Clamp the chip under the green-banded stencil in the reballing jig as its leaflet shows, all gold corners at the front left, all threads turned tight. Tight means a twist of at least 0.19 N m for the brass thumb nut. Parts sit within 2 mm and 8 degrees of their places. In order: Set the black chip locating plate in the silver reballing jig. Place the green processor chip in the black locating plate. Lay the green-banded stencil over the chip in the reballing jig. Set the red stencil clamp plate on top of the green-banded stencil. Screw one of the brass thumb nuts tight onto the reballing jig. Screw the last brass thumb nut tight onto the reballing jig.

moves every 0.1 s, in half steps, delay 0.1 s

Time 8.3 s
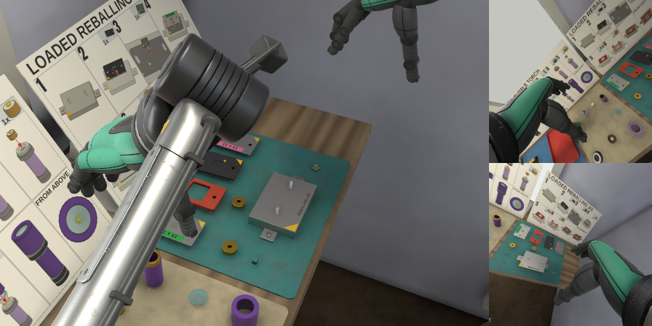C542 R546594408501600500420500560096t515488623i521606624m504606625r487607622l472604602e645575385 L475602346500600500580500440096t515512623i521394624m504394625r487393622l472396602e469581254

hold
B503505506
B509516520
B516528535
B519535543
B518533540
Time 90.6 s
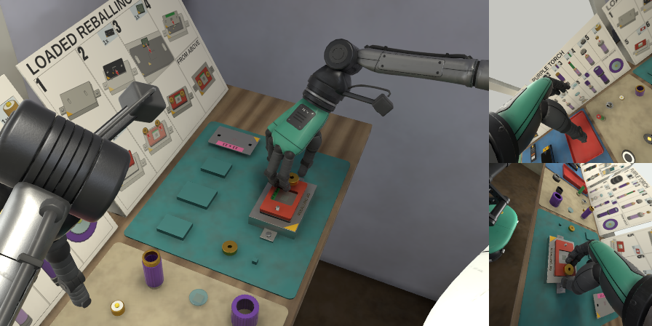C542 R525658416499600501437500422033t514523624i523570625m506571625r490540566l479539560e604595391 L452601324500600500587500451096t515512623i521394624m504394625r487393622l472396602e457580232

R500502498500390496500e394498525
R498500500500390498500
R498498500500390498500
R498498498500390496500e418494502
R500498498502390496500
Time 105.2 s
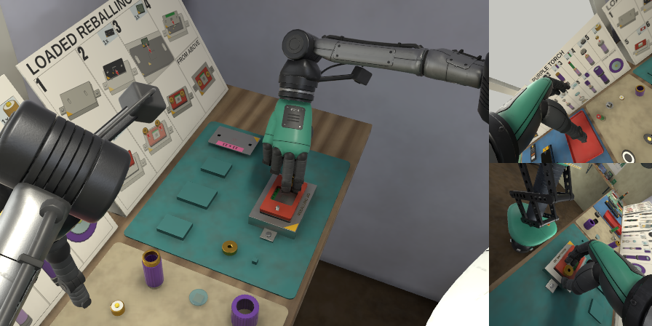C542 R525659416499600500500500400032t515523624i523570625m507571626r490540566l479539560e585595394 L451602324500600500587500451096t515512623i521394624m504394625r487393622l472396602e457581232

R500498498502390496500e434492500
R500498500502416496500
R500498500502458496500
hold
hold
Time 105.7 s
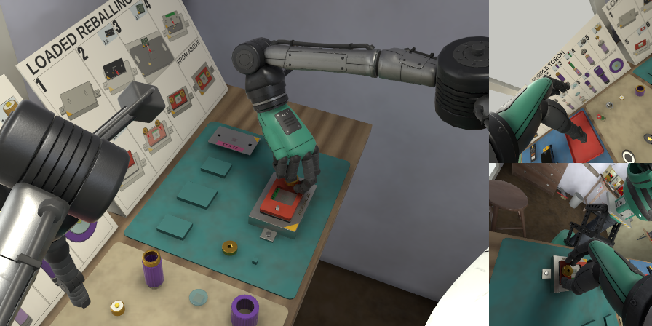C542 R525659416500600500562500422032t515523624i523570625m507571626r490540566l479539560e576594394 L451602324500600500587500451096t515512623i521394624m504394625r487393622l472396602e457581232

Rm500499500
R500498500500502500500t500505500i500495500m500494500
hold
R500500500500502500500i500495500m500494500
R500500500500502500500t500504500i500495500m500494499
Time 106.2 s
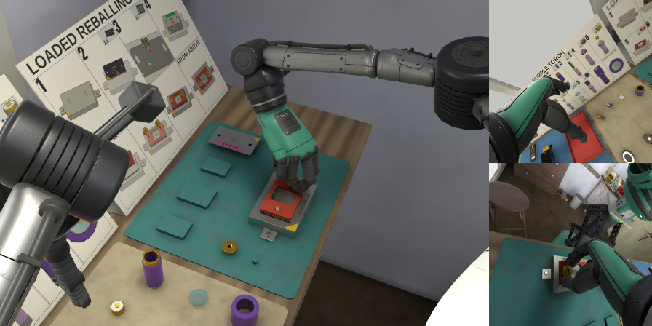C542 R525659416500600500562500421024t515527624i523566625m507566626r490540566l479539560e576594394 L452602324500600500587500451096t515512623i521394624m504394625r487393622l472396602e457581232

R500500500500504500500t500504500i500495500m500494500
R500500500500512500500t500499500i500495500m500499500
R500500500500548500500t500503499i500498499m499497498
R500500502500588500500t501509497i499497498m499495497r500500498l500501498
R502500502500610502500t502515496i499495498m499493497r500500497l501500497e564500502
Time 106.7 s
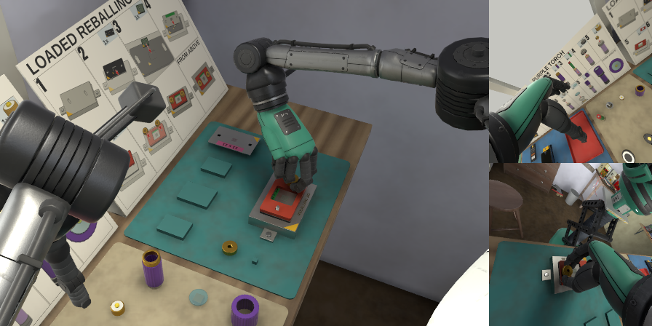C542 R525659416501600500542500409020t515528624i524562626m506563625r490540566l479539560e579595394 L451602324500600500587500451096t515512623i521394624m504394625r487393622l472396602e457581232

R502500502500614502500i499494498m500493497l501500497
R502498500500616502500i499493498m500492497r500500497l501501497
R502498500500616502500r500500497l501500498
R502498500500616502500r500500497l500500498
R502498500500616502500r500500497l500500498
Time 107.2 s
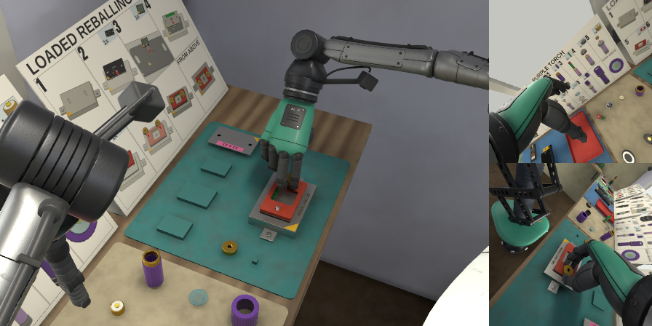C542 R525659416501600500446501416018t515530624i524563625m506563625r490540561l479540555e603595391 L452602324500600500587500451096t515512623i521394624m504394625r487393622l472396602e457581232

R502498500500616502500
R502498500502614502500r500501497l500501498
R502498500502604502500
R502500500502594502500e552500469
R500498500500588502500r499501499l500501499
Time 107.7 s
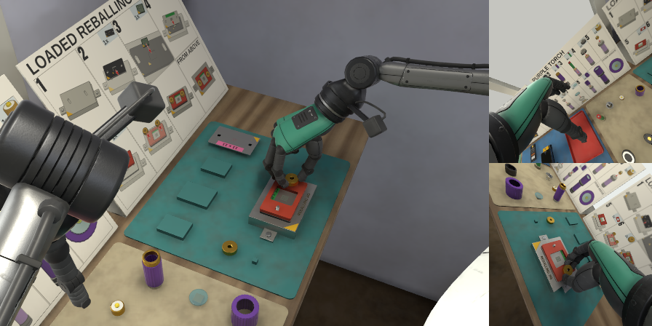C542 R525659416501600500400501497018t515531624i524563625m506563625r491541558l479541552e623595383 L451602324500600500587500451096t515512623i521394624m504394625r487393622l472396602e457581232

R500498498500586502500
R500500498502586500500
R500500498502586500500r500501499l500501499
R500498500500588500500
R500498500500590500500
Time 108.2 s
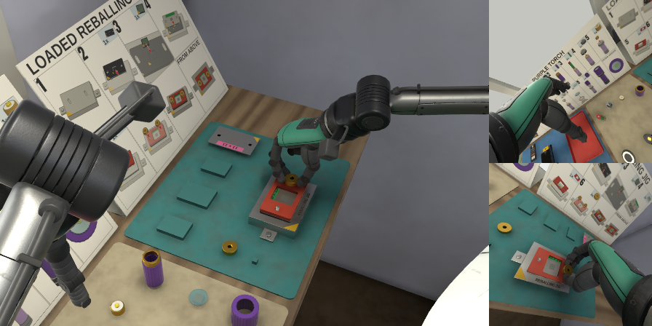C542 R525659416501600500426500567018t514530624i524562625m506563626r490542557l478542551e624594382 L452602324500600500587500451096t515512623i521394624m504394625r487393622l472396602e457581232

R500498500500590500500
R498500500500590500500
R498500500500590500500
R498500500500590498500t506512497i498493498r500501499e419504539
R500500500500578498500
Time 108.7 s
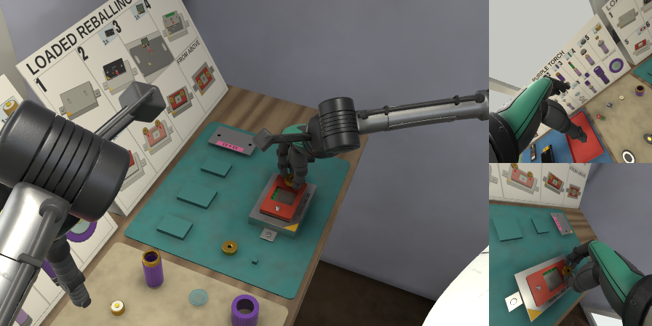C542 R525659416499600500495500600017t511530624i524562625m506562625r490542556l478542551e609596390 L452602324500600500587500451096t515512623i521394624m504394625r487393622l472396602e457581232

R498498498500544498500t509512497
hold
hold
R496500500498522500500t511513496m500495498
R496500500498542500500t512520494i498489497m500492497
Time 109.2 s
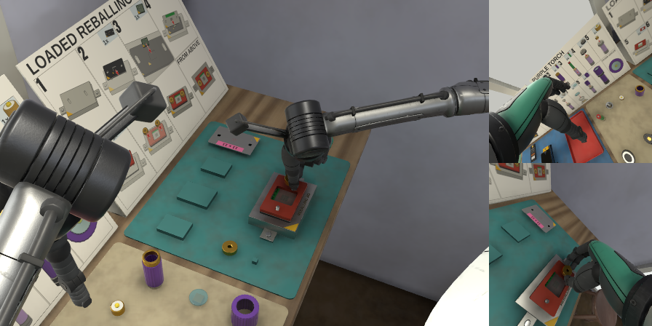C542 R525659416500600501524499597016t510530624i524562625m506561625r490543556l478542551e602596392 L452602324500600500587500451096t515512623i521394624m504394625r487393622l472396602e457581232

R494500500498550500500t512522492i498488496m500491496
R496500500498544500500t508523492e457496509
R498500500500528500500m499489495
Rt505522492m499487494
Rt502521492
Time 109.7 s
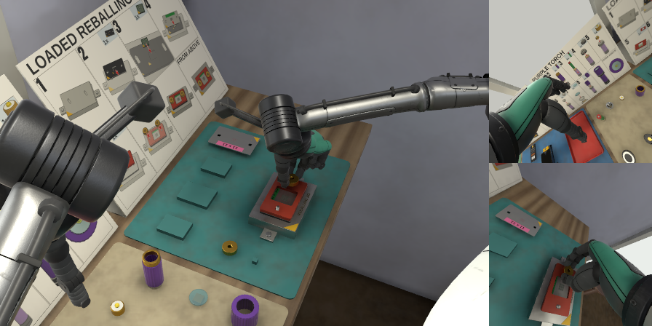C542 R524659416500600501554499584016t519531624i524560625m506563625r490543556l478542551e594596393 L451602324500600500587500451096t515512623i521394624m504394625r487393622l472396602e457581232

R500500498498502500500
hold
Rt501521492
Rt501516495i498493497m500490496
R502500498500498500500t500505499i499498499m500496499
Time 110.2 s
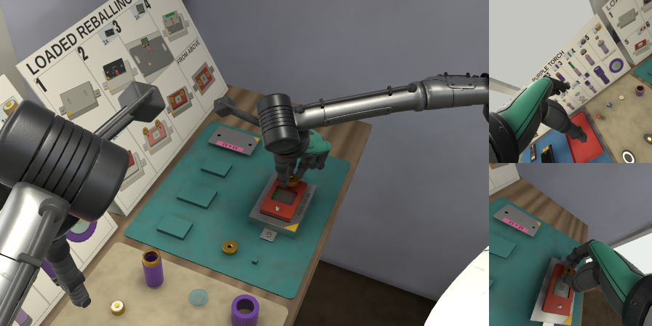C542 R524659416500600500555500584016t518531624i524560625m506563625r490543556l478542551e594596394 L451602324500600500587500451096t515512623i521394624m504394625r487393622l472396602e457581232

R502500498500496500500t500499500i500501500m500501500
R502500498500486500500t500499500i500501500
R502500498500472500500t500499500i500501500m500502500
R502500498500442500500t500498500i500502500m500502500
R502500498500414500500t500494500i500507500m500506500r500499501l500499501
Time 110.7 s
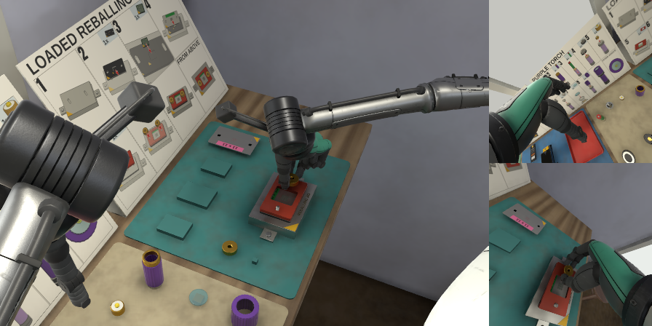C542 R524659416500600500535500594021t518529624i524563625m507566626r490543555l478542551e599596392 L451602324500600500587500451096t515512623i521394624m504394625r487393622l472396602e457581232

R502498498500400500500t498494500i500508500m500505500r500499502l501498504
R502498500500396502500i499506500r500499505l500499503
R500498500500396502500t498499500r500499504l501498505
R500496500502402502500r500499506l500499503
R500496500502436504500t499500500r500499505l500500503e546500475
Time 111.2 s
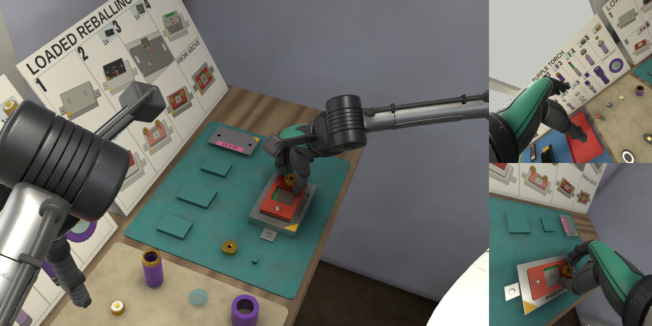C542 R525659416502600500450501587033t516523624i523571625m507571626r490541561l478540556e620595384 L452602324500600500587500451096t515512623i521394624m504394625r487393622l472396602e457581232

Rr500499505l500500502
Rr500500502
Rr500500501l500500501
R500498500500500500500t499502500i500498500m500496499l501499502
Rt499507500i500493500m500491499
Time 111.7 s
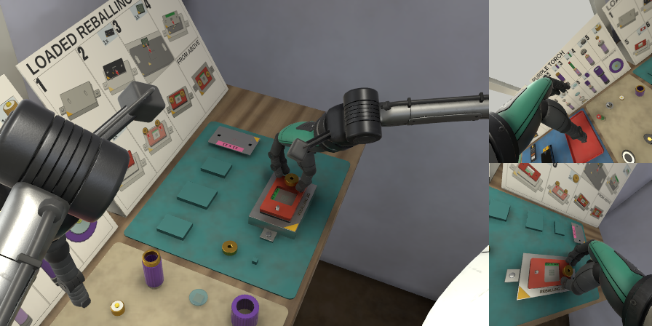C542 R525659416500600500441500580032t515524624i523570625m507570626r490540566l478540559e622595383 L451602324500600500587500451096t515512623i521394624m504394625r487393622l472396602e457581232

Rt500511501i500489501m500489500
R500498500500502500500t500510500i500490500m500495500
R500498500500504500500t500498500i500495500m500501500
Rt502515495i499493497m499492496r500500499l500501499
R500500500500502500500t503529488i498487494m499484493r500500497l500500497
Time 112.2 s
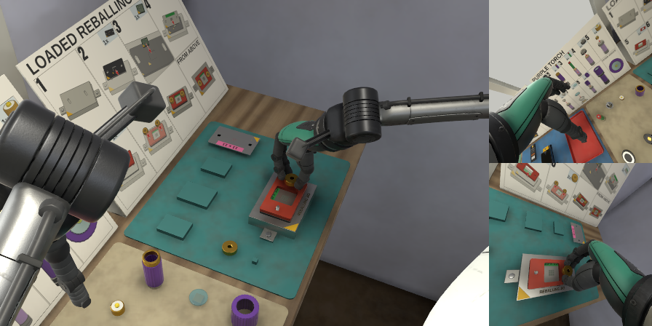C542 R525659416500600500442500581019t515529625i524562626m506564625r490540566l479539560e622595383 L452602324500600500587500451096t515512623i521394624m504394625r487393622l472396602e457581232

R502500500500502500500t504531487i498487494l501500497
R502498500500506500500i497487495r500500497l501500497
R500498502500518500500m499485493r500500497l501501497
R500498502500530500500t503533485i497485494m499482491
R502498502500536500500t504536482i497483493m499480490r500500497l500500498
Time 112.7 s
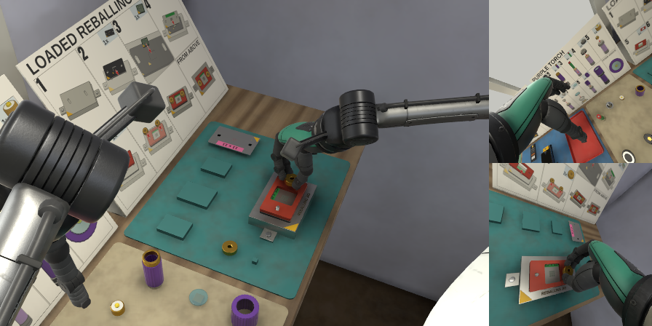C542 R524659416500600500452500587016t515531624i523561625m506563625r491540561l479540555e620595384 L451602324500600500587500451096t515512623i521394624m504394625r487393622l472396602e457581232

R502498502500536500500t505540479i497481492m499478489r500500497l500500498
R502498502500536500500i497482492l500500498
R502498502500534500500t507539480i497483493r499501498l500501498
R502500500500522500500t508536483i497486495m494479490
Rt509533485i497488496m494481491r499501499l500501499
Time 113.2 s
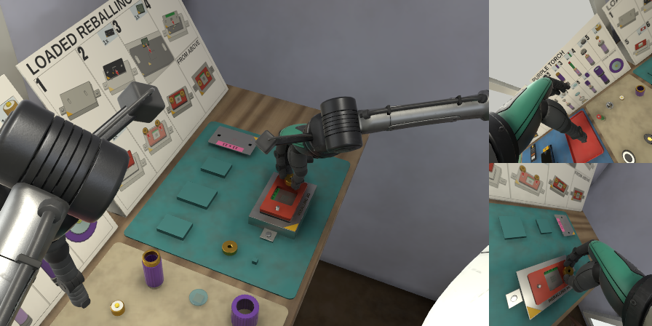C542 R524659416499600500477500597015t511531624i524559624m509564626r490541557l479540552e615595387 L451602324500600500587500451096t515512623i521394624m504394625r487393622l472396602e457581232

Rm497480490r500501499l500501499
R504498502t510530487i497488495m502483492
R504498502500504498500t510529488r500501499l500501499
R500498502500514498500t508528488i497488495m498484492r500502499
R500500502500524500500t508527489m499485493
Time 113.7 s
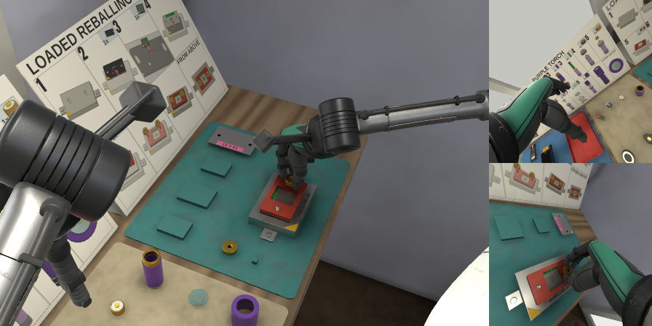C542 R525659416500600500481500598015t513531624i525560625m506562625r490542556l478542551e614595388 L452602324500600500587500451096t515512623i521394624m504394625r487393622l472396602e457581232

R500498502500520500500
R502498502500510500500t509529488i496487495m500484493
Rt509531487i496486495m500484492
hold
R500498500500504500500t510532486i497485494
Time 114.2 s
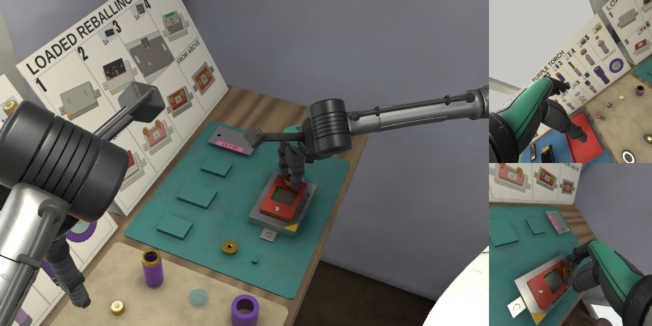C542 R524659416500600500490500599015t513531624i524561625m505562625r490543556l478542551e612596388 L451602324500600500587500451096t515512623i521394624m504394625r487393622l472396602e457581232

R500498500500514500500m500484492
R500500500500524500500
R500498500500520500500
hold
hold
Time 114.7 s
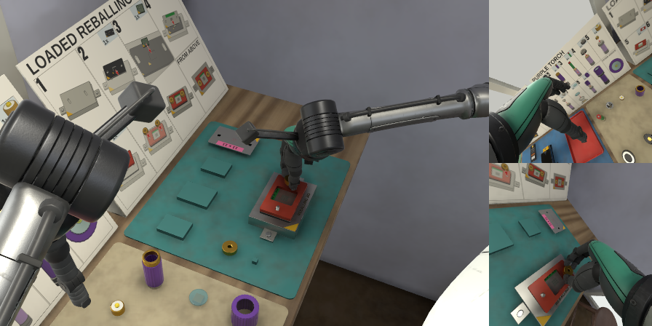C542 R524659416500600500502500600015t513531624i524561625m505562625r490543556l478542551e609596390 L451602324500600500587500451096t515512623i521394624m504394625r487393622l472396602e457581232

R502500500500516500500
R502500500500526500500
R500498500500522498500
hold
hold
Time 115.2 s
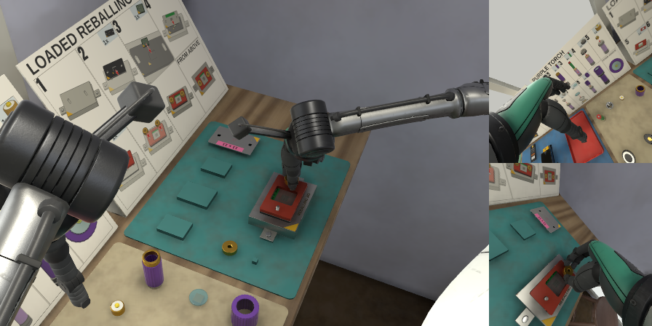C542 R524659416500600500514500599015t511531624i524560625m505563625r490543556l478542551e605596391 L451602324500600500587500451096t515512623i521394624m504394625r487393622l472396602e457581232

Rt513532485m500483491
R502498500500502500500
R502500500500510500500
R502498500500516500500
Rt513533484i497484493m499482491
R500498500500506500500
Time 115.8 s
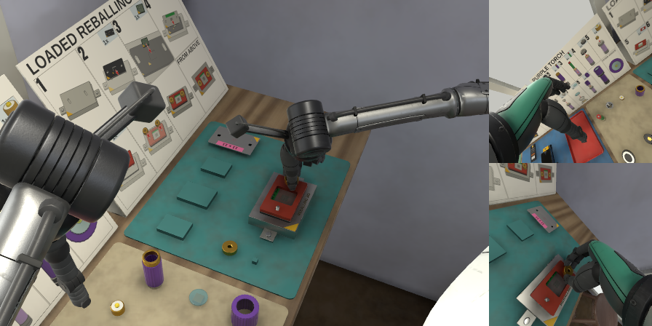C542 R524659416500600500520499598016t512531624i524560625m506563625r490543556l478542551e604596391 L451602324500600500587500451096t515512623i521394624m504394625r487393622l472396602e457581232

Rt514534484
Rt514535483i496483493m500482491
R500498502500502500500t514536482i496482492
R500498502500510500500i496481492e492492503
R500498502500516500500
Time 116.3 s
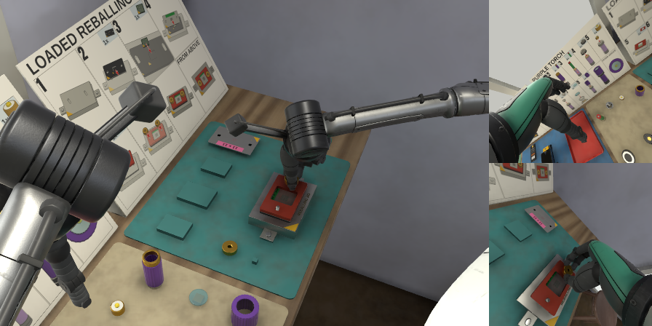C542 R525659416500600500521500598014t512532623i525561625m504560624r490543556l478542551e603596392 L452602324500600500587500451096t515512623i521394624m504394625r487393622l472396602e457581232

Rt515535483
R500498502500506500500
Rt515534484m502485493
hold
R500500500500500500500t515533485m501486493
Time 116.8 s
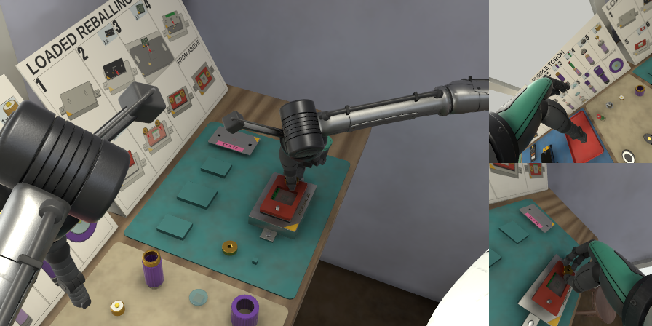C542 R525659416501600500527499596014t512532623i526560625m505561624r490543556l478542551e602596392 L452602324500600500587500451096t515512623i521394624m504394625r487393622l472396602e457581232

hold
hold
hold
R498498502t514529488i494484493m500488494
Rt506512497i497493498m500495498
R496498502500500502500t500499500i501500500m500501500
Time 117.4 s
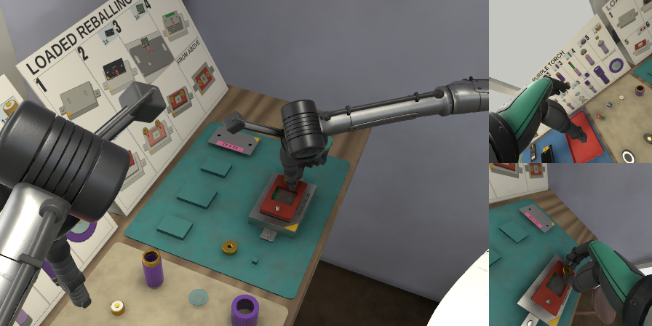C542 R525659416501600500527499596015t513531624i525562625m506560624r490543556l478542551e602596392 L452602324500600500587500451096t515512623i521394624m504394625r487393622l472396602e457581232

R496498502500498502500i502500500
R496500500t501499499i501501499m500502500
R494498498500496500500t501499500i500502500m500502500
R489484489500488500500t502497500i500504500m500505500
R481472479500474500500t502491500i499509500m500511500r500499502l500499501
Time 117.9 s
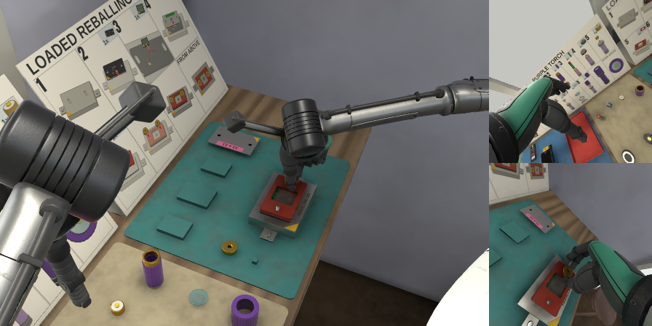C542 R524658416500600500524500597022t512528624i526563625m506565625r490543556l478542551e602595392 L452602324500600500587500451096t515512623i521394624m504394625r487393622l472396602e457581232

R474476466500450500500t502493500m501510499r500498506l501498505
R469488460500430500500i498506501m501507500r500498504l500498504
R467498460500420500500t501500501m500500501r500499506l501498506
R467500460500418500500r500499505
R469500460500418502500m500497500l501500504
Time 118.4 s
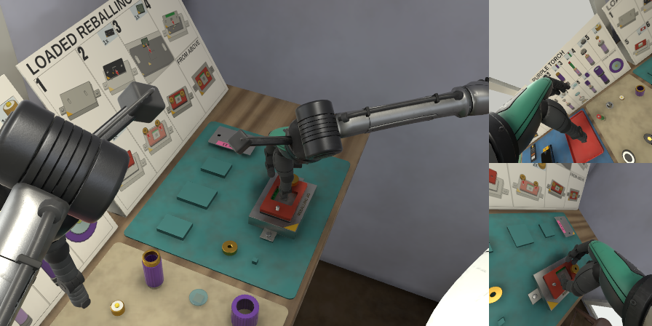C542 R517655407501600500473500596038t514521624i524573626m506575625r490541562l479539557e609595389 L452602324500600500587500451096t515512623i521394624m504394625r487393622l472396602e457581232

R469498460498416502500l500500502
R469498460498416502500r500500501
R467498460500416502500
R467500460500418502500
R467500462500418502500
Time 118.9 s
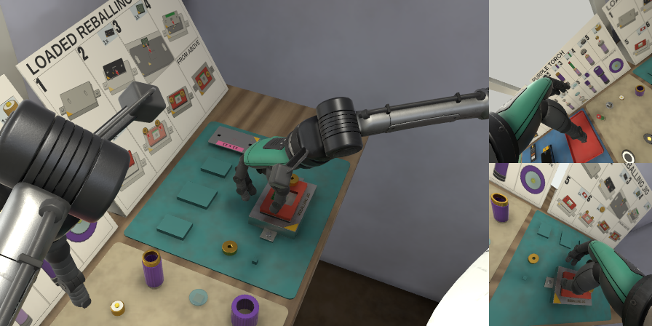C542 R509654397501600501415500553037t515521625i524573626m506573625r490540566l479539559e613595388 L452602324500600500587500451096t515512623i521394624m504394625r487393622l472396602e457581232

R467500462500418502500
R467502462500418502500
R467512462498422502500
R470524466498434500500
R480534477498460500500e463502514
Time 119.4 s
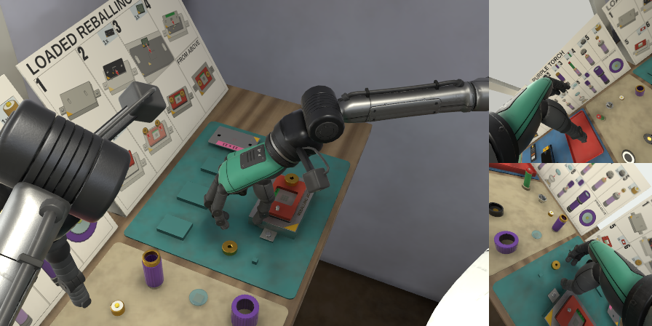C542 R500656387500600500401500485037t515521625i524573626m506573625r490540566l479539559e605596391 L452602324500600500587500451096t515512623i521394624m504394625r487393622l472396602e457581232

R491534487500484500500
R496520496
hold
R500500500
hold
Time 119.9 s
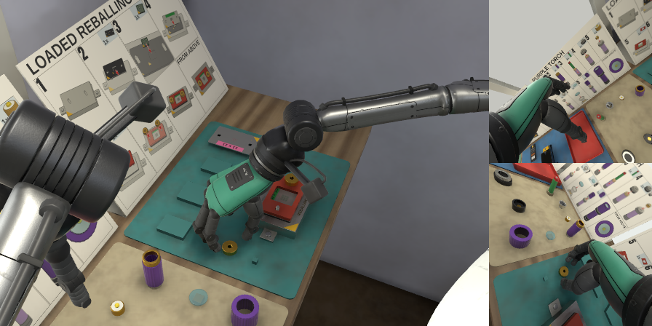C542 R498662384500600500404500473037t515521625i524573626m506573625r490540566l479539559e602596392 L452602324500600500587500451096t515512623i521394624m504394625r487393622l472396602e457581232

R502502500
R500510500
R500520500
R498524502
R500520502500500502500
R500510500
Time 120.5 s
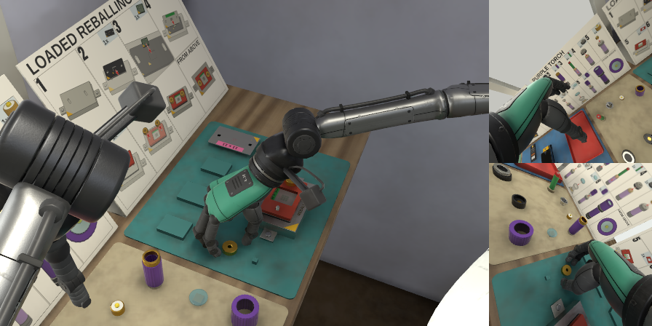C542 R498666385500600500404500473037t515521625i524573626m506573625r490540566l479539559e601597392 L451602324500600500587500451096t515512623i521394624m504394625r487393622l472396602e457581232

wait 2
R500500500
Rt500504499i500495499m500497500
Rt500506499i500493499m500495500
Rt500505500i500494500
Rt500503500i500496500m500495500
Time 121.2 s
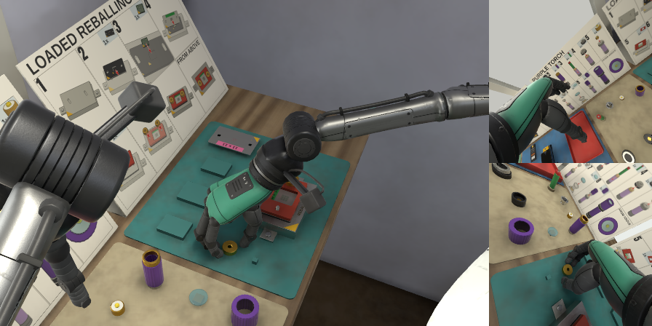C542 R498667385500600500404500473027t515526624i524567625m506568625r490540566l479539559e601597392 L452602324500600500587500451096t515512623i521394624m504394625r487393622l472396602e457581232

Rt500503500i500496500m500495500
Rt500504500i500495500m500495500
Ri500495500m500495500
Rt500499500i499500500m500495500
Rt500502499i499498499m500499499
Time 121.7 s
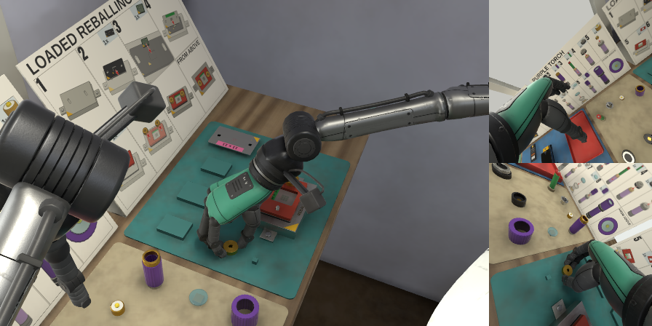C542 R498667385500600500404500473020t515528625i524563626m506562626r490540566l479539559e601597392 L452602324500600500587500451096t515512623i521394624m504394625r487393622l472396602e457581232

Rt501508498i499496499m500498499r500500499l500500499
Rt501512497i499494498m500498498r500500497l501500497
Rm500497499
R500496500500496500500m500496499r500500497l501501497
R500480500500482500500r500500497l501501497
